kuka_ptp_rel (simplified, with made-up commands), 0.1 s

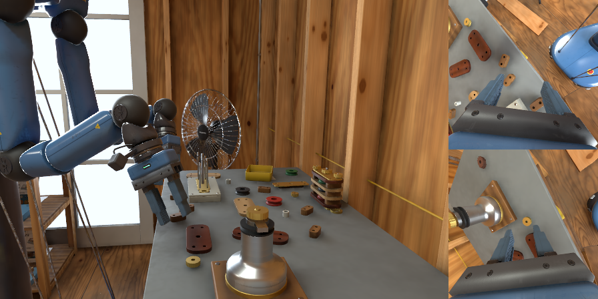R joints 23 -7 126 -6 -92 -92, 428 -392 969, 37 -28 -89, -84 32 -45, 42. L joints -27 2 111 26 -97 71, 400 -60 947, 1 -49 -87, -60 70 -40, 78. Torso joints 747. Base. Camera 444 -1023 1227, 13 97 -20, 99 -13 0

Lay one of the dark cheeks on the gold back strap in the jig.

L: PTP_REL {A1 -0.64, A2 1.36, A3 -2.39, A4 1.18, A5 1.49, A6 2.24}
